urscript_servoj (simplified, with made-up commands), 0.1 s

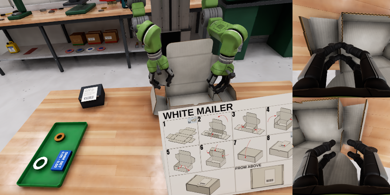R joints -10 -9 43 73 137 140 -136, 460 -85 133, -7 18 -98, 9 -98 -18, 28, tips 19 -21 147, 18 23 146, -18 25 147, -18 -24 147. L joints 1 -17 48 66 149 118 -125, 468 167 80, 4 -14 -99, 8 -99 14, 0, tips 18 6 145, 18 -4 145, -18 -7 146, -18 3 146. Torso joints 821. Base. Camera 1128 -104 601, -77 -8 -63, -2 99 -10
right: servoj([-0.1699, -0.1496, 0.7554, 1.2684, 2.3938, 2.4514, -2.3812])
right: rq_move(198)
right: set_thumb([0.019, -0.021, 0.147])
right: set_index([0.018, 0.023, 0.146])
right: set_middle([-0.018, 0.025, 0.147])
right: set_ring([-0.018, -0.024, 0.147])
left: servoj([0.0123, -0.2918, 0.8441, 1.1559, 2.5926, 2.0550, -2.1777])
left: rq_move(255)
left: set_thumb([0.018, 0.006, 0.145])
left: set_index([0.018, -0.004, 0.145])
left: set_middle([-0.018, -0.007, 0.146])
left: set_ring([-0.018, 0.003, 0.146])
set_torso([0.821])
set_base([0.000, 0.000, 0.0000])

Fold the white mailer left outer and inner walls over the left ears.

right: servoj([-0.0483, -0.2014, 0.8002, 1.3089, 2.4378, 2.4751, -2.4920])
right: rq_move(170)
right: set_thumb([0.019, -0.029, 0.146])
right: set_index([0.018, 0.029, 0.146])
right: set_middle([-0.018, 0.030, 0.147])
right: set_ring([-0.018, -0.031, 0.147])
left: servoj([0.0110, -0.2829, 0.8292, 1.1443, 2.5974, 2.0401, -2.1694])
left: set_thumb([0.019, 0.001, 0.144])
left: set_index([0.018, 0.002, 0.143])
left: set_middle([-0.018, 0.001, 0.143])
left: set_ring([-0.018, -0.006, 0.142])
set_base([0.000, 0.000, 0.0002])
